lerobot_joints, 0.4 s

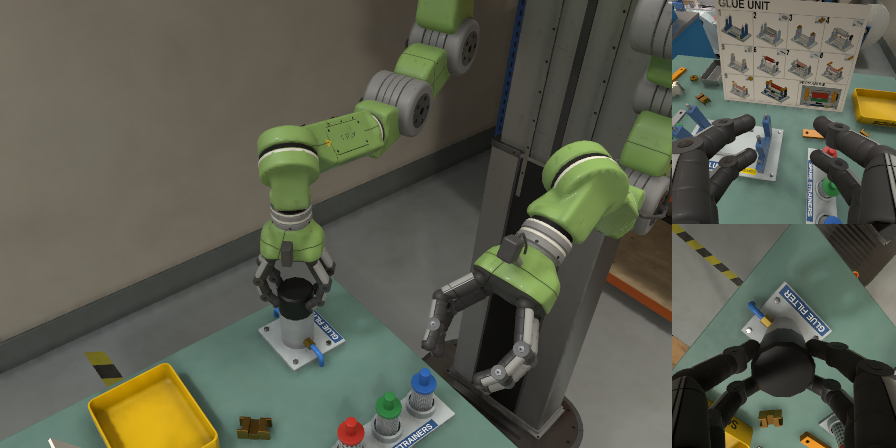R joints -13 -12 73 46 130 134 14, 504 -102 970, 0 0 -100, -63 78 0, 40, tips 19 -29 145, 18 27 146, -18 26 145, -18 -27 146. L joints 6 -35 52 112 30 -88 112, 533 224 1116, 82 1 -58, 1 -100 0, 54, tips 18 35 147, 18 -35 146, -18 -35 146, -18 35 146. Torso joints 801. Base. Camera 957 464 1679, -54 -57 -62, -72 69 0
{"right_j1.pos": -12.6, "right_j2.pos": -12.4, "right_j3.pos": 72.7, "right_j4.pos": 45.9, "right_j5.pos": 130.2, "right_j6.pos": 134.5, "right_j7.pos": 13.7, "right_grip.pos": 32, "right_thumb_x.pos": 19.4, "right_thumb_y.pos": -28.6, "right_thumb_z.pos": 145.0, "right_index_x.pos": 18.4, "right_index_y.pos": 27.5, "right_index_z.pos": 145.5, "right_middle_x.pos": -18.4, "right_middle_y.pos": 25.6, "right_middle_z.pos": 145.4, "right_ring_x.pos": -18.4, "right_ring_y.pos": -27.2, "right_ring_z.pos": 145.7, "left_j1.pos": 5.5, "left_j2.pos": -35.0, "left_j3.pos": 51.6, "left_j4.pos": 112.4, "left_j5.pos": 30.1, "left_j6.pos": -88.2, "left_j7.pos": 111.7, "left_grip.pos": 42, "left_thumb_x.pos": 18.4, "left_thumb_y.pos": 34.7, "left_thumb_z.pos": 146.7, "left_index_x.pos": 18.4, "left_index_y.pos": -34.8, "left_index_z.pos": 146.4, "left_middle_x.pos": -18.4, "left_middle_y.pos": -34.8, "left_middle_z.pos": 146.4, "left_ring_x.pos": -18.4, "left_ring_y.pos": 34.9, "left_ring_z.pos": 146.4, "t1.pos": 801.4, "forward.pos": 0.0, "left.pos": 0.0, "turn_left.pos": 0.0}

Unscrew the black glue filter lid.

{"right_j1.pos": -12.5, "right_j2.pos": -15.1, "right_j3.pos": 80.4, "right_j4.pos": 37.9, "right_j5.pos": 133.6, "right_j6.pos": 129.3, "right_j7.pos": -39.3, "right_grip.pos": 20, "right_thumb_x.pos": 18.4, "right_thumb_y.pos": -2.6, "right_thumb_z.pos": 135.0, "right_index_x.pos": 19.4, "right_index_y.pos": -17.7, "right_index_z.pos": 122.5, "right_middle_x.pos": -17.4, "right_middle_y.pos": -17.5, "right_middle_z.pos": 123.4, "right_ring_x.pos": -17.4, "right_ring_y.pos": 17.7, "right_ring_z.pos": 121.8, "left_j1.pos": 5.4, "left_j2.pos": -34.9, "left_j3.pos": 51.6, "left_j4.pos": 112.3, "left_j5.pos": 30.1, "left_j6.pos": -88.3, "left_j7.pos": 111.8, "left_grip.pos": 43, "left_thumb_x.pos": 18.4, "left_thumb_y.pos": 34.9, "left_thumb_z.pos": 146.7, "left_index_x.pos": 18.4, "left_index_y.pos": -35.2, "left_index_z.pos": 146.4, "left_middle_x.pos": -18.4, "left_middle_y.pos": -35.2, "left_middle_z.pos": 146.4, "left_ring_x.pos": -18.4, "left_ring_y.pos": 35.2, "left_ring_z.pos": 146.4, "t1.pos": 801.1, "forward.pos": 0.1, "left.pos": -0.1, "turn_left.pos": 0.0}
